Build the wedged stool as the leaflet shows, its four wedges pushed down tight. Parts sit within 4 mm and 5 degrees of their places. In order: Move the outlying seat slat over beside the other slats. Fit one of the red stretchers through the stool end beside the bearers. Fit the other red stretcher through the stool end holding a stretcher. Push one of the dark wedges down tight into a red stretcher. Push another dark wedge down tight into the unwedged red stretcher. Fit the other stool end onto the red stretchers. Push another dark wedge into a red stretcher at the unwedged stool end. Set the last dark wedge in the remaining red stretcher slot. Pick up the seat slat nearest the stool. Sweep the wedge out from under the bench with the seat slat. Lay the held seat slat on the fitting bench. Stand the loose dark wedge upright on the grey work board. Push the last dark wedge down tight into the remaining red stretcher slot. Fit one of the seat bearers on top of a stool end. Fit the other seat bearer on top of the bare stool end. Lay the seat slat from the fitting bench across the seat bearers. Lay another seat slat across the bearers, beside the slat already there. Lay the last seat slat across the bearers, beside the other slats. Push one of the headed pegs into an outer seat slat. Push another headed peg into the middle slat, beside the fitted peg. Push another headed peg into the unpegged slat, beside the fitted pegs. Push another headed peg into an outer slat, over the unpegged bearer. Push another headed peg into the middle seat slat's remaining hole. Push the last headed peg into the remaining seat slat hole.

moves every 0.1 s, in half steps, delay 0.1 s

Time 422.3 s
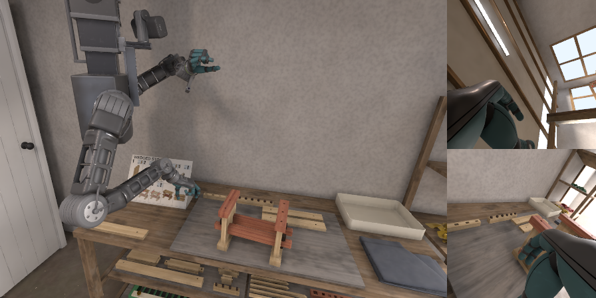C520 R455655494500599516595495532070t515504625i524589625m506589626r490540566e398606393 L491501468588500453541547578022t516479624i515428625m507457574r490460566e429503595

R396546509495464497500
R396546509494466499500
R395544511496466500500e485484486
R396544509497466498500e488486488
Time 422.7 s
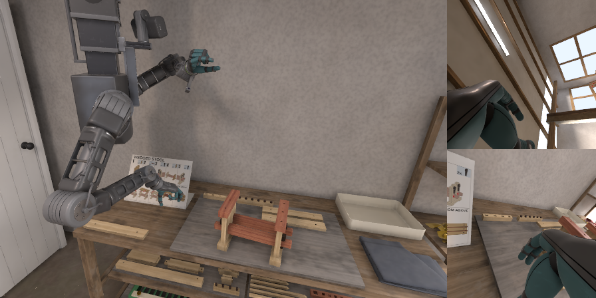C520 R433664496498599512583495555070t515504625i524589625m506589626r490540566e393601388 L491501468588500453541547578022t516479624i515428625m507457574r490460566e429503595

R398544510497466498500
R395546511496466500500
R395544511495466497500
R396544509495466497500
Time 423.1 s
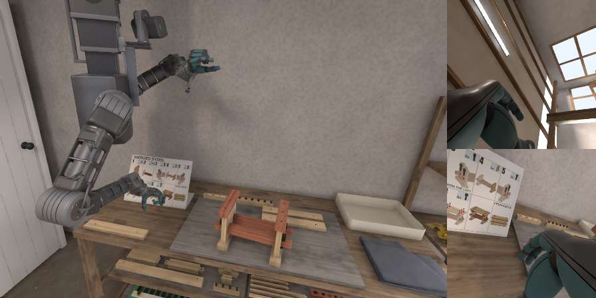C520 R411674498498600508567495574070t515504625i524589625m506589626r490540566e389600388 L491501468588500453541547578022t516479624i515428625m507457574r490460566e429503595

R396544509497466498500
R398544510496466500500
R396544509494466499500e491514518
R398544510495466497500
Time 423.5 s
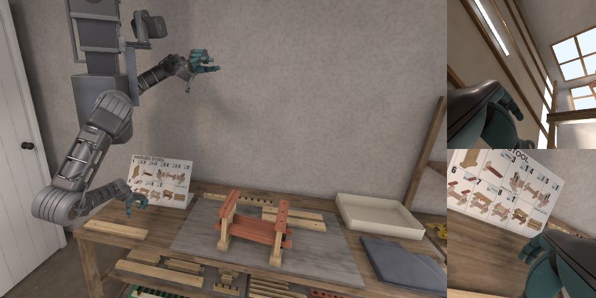C520 R389683500498600504547497588070t515504625i524589625m506589626r490540566e385602391 L491501468588500453541547578022t516479624i515428625m507457574r490460566e429503595

R400544510497466498500
R408538509496470500500
R423532507496474500500
R443524505498482499500
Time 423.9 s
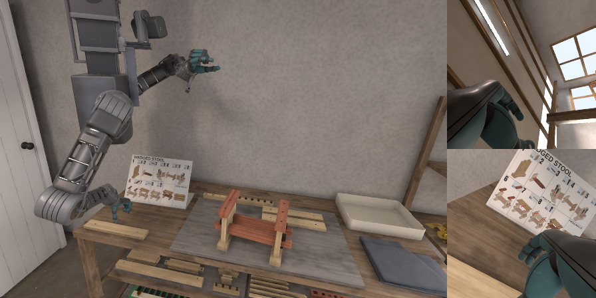C520 R370691502499600501526499596070t515504625i524589625m506589626r490540566e382605396 L491501468588500453541547578022t516479624i515428625m507457574r490460566e429503595

R463516503500488500500
R480508502
hold
R500500500500500500500
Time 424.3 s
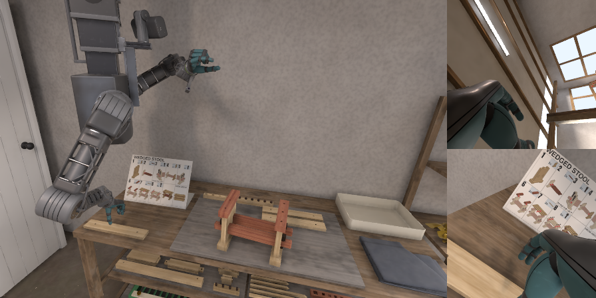C520 R365693502500600501521499598070t515504625i524589625m506589626r490540566e381605398 L491501468588500453541547578022t516479624i515428625m507457574r490460566e429503595

hold
R501502498
R499518495
R497536489
R497542489
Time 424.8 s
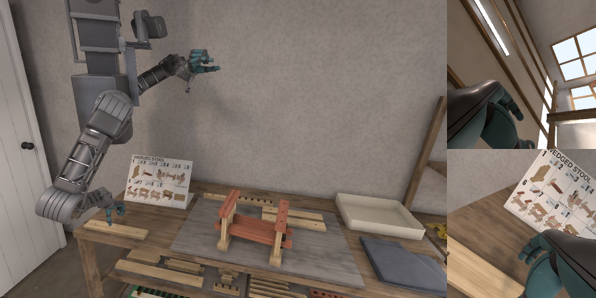C520 R365697501500600501521499598070t515504625i524589625m506589626r490540566e380606399 L491501468588500453541547578022t516479624i515428625m507457574r490460566e429503595

R499542490500502500500
R500538493
R498532496
R500528500e503510514
